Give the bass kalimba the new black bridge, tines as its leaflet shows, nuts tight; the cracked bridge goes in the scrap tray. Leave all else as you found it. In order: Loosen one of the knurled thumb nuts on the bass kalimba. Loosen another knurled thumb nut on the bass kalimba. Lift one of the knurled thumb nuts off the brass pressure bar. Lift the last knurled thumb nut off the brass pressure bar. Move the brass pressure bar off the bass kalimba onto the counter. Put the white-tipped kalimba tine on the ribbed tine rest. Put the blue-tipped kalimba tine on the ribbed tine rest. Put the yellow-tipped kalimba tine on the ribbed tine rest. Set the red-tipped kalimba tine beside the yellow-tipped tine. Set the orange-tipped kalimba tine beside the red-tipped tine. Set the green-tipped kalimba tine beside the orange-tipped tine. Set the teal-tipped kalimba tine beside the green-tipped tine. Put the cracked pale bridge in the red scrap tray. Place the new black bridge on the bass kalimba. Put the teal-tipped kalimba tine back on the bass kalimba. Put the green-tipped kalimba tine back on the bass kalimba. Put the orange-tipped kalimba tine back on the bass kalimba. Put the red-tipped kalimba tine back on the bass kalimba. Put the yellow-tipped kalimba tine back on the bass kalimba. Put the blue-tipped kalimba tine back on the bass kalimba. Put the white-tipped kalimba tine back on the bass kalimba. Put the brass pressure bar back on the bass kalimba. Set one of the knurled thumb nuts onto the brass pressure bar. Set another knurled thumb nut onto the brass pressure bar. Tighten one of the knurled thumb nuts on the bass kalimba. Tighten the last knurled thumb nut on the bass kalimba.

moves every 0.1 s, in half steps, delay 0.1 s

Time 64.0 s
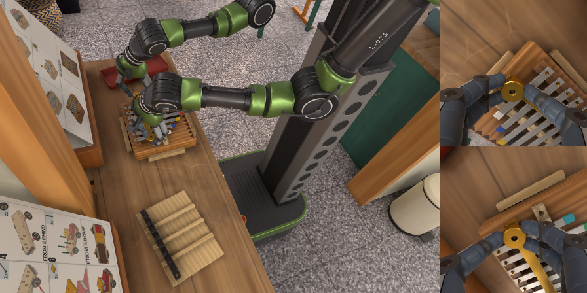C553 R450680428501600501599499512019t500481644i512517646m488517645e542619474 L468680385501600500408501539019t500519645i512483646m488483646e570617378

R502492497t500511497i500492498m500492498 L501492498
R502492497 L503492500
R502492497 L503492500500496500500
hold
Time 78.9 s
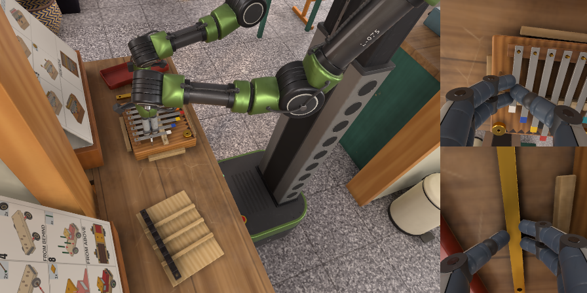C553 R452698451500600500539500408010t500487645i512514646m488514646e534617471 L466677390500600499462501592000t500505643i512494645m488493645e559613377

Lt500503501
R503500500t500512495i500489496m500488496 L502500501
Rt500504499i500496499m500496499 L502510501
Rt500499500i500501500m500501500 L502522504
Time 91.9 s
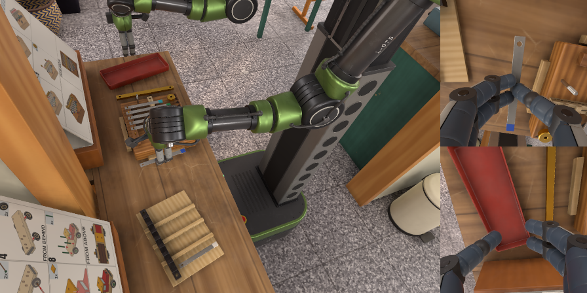C553 R437666468501600500538500407028t500477645i512522647m488522647e527616474 L478680365500600501453499588000t500507645i512494647m488494647e570617372

L547552376500488500500
L543550385500488500500
L536546405
L528544429497492500500
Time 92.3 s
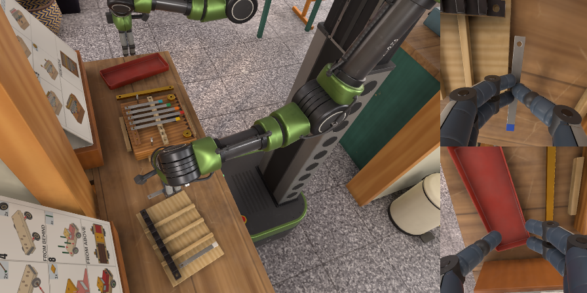C553 R437666468500600500538500407028t500477645i512522647m488522647e527616474 L485688345500600502447499585000t500507645i512494647m488494647e571617367

L519542457
L511538478
L505526494
L501514498
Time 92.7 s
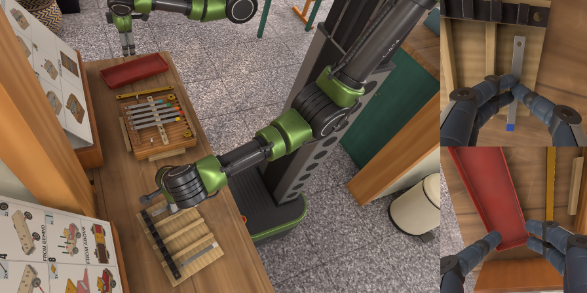C553 R437666468500600500538500407028t500477645i512522647m488522647e527616474 L488695338500600501445499583000t500507645i512494647m488494647e571616365

hold
hold
hold
hold
Lt500494497i500504497m500504497
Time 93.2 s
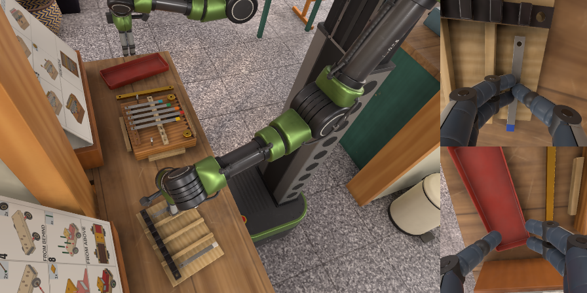C553 R437666468500600500538500407028t500477645i512522647m488522647e527616473 L488696338500600500445500583000t500507645i512494647m488494647e570616364

Lt500500499i500499499m500499499
Lt500504500i500496500m500496500
Lt500505501i500495501m500495501
Li500496501m500496501
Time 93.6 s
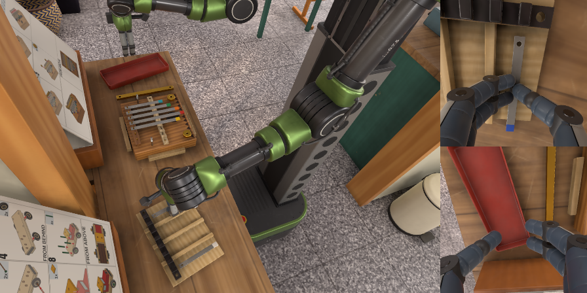C553 R437666468501600500538500407028t500477645i512522647m488522647e527616473 L488696338500600500445500583000t500509645i512492646m488492646e570616364

L502496501m500498500
L503484502
L501468506
L495458524500502500500
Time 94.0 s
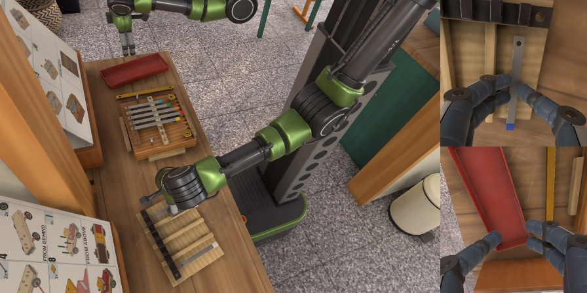C553 R437666468500600500538500407028t500477645i512522647m488522647e527616474 L488695338500600500445500583005t500512646i512489647m488490647e570616364

L485454544500504500500
L477454572500508500500
L468452593500508500500
L462450612500510500500
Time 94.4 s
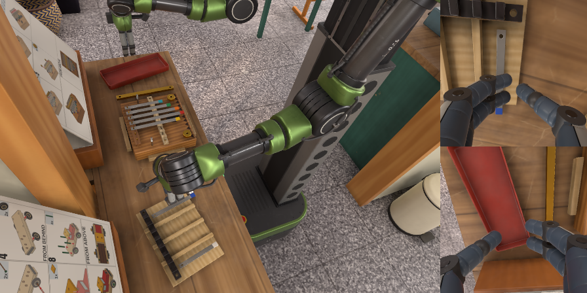C553 R437666468500600500538500407028t500477645i512522647m488522647e527616474 L485688345500600500447500585005t500512646i512489647m488490646e571617367

L459448619501510498500
L459446624503510500500
L459446624502510501500
L457448625502510501500
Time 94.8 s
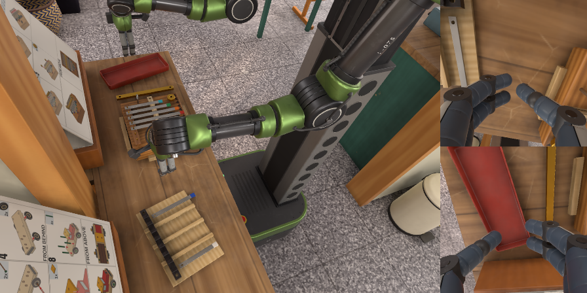C553 R437666468501600500538500407028t500477645i512522647m488522647e527616473 L478680363500600500451500587005t500512646i512489647m488490646e570617371

L459456626502512501500
L457468630502512501500
L457484630502512501500
L459500619500510500500
